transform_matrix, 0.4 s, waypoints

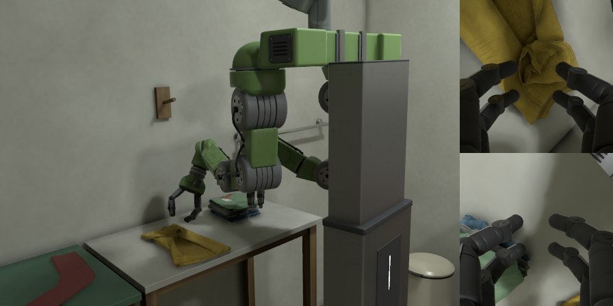R 388 -133 89, 0 0 -100, -56 83 0, 27, tips 18 -21 146, 18 21 146, -18 21 147, -18 -21 147. L 537 107 75, 5 52 -85, 54 70 46, 40, tips 19 28 146, 18 -28 147, -18 -28 146, -18 28 147. Base. Camera -606 999 579, 69 -70 -20, -72 -70 -4
right matrix: -0.829 -0.559 -0.002 0.388 -0.559 0.829 -0.003 -0.133 0.003 -0.001 -1.000 0.089; gripper: 0.027; thumb: 0.018 -0.021 0.146; index: 0.018 0.021 0.146; middle: -0.018 0.021 0.147; ring: -0.018 -0.021 0.147
left matrix: -0.837 0.545 0.055 0.537 0.489 0.699 0.521 0.107 0.245 0.463 -0.852 0.075; gripper: 0.040; thumb: 0.019 0.028 0.146; index: 0.018 -0.028 0.147; middle: -0.018 -0.028 0.146; ring: -0.018 0.028 0.147
base: 0.000 0.000 0.000

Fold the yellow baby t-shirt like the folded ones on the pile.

right matrix: -0.829 -0.559 -0.001 0.388 -0.559 0.829 -0.004 -0.132 0.003 -0.002 -1.000 0.090; thumb: 0.019 -0.021 0.146; middle: -0.018 0.022 0.147
left matrix: -0.865 0.501 0.005 0.424 0.500 0.862 0.083 0.224 0.037 0.075 -0.997 0.079; gripper: 0.039; middle: -0.018 -0.027 0.146
